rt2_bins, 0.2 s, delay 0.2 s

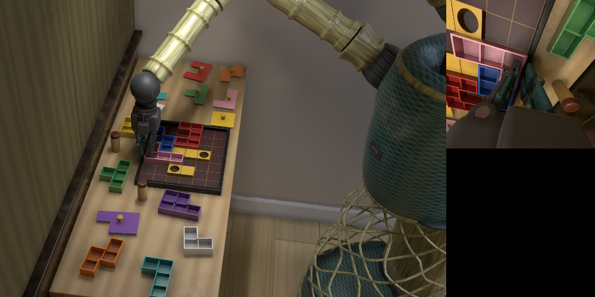R 809 -296 40, -1 0 -100, 92 -39 0, 15. Camera 1086 1117 1291, -27 -71 -65, -95 29 7

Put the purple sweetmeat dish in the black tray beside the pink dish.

0 128 129 143 128 128 128 221
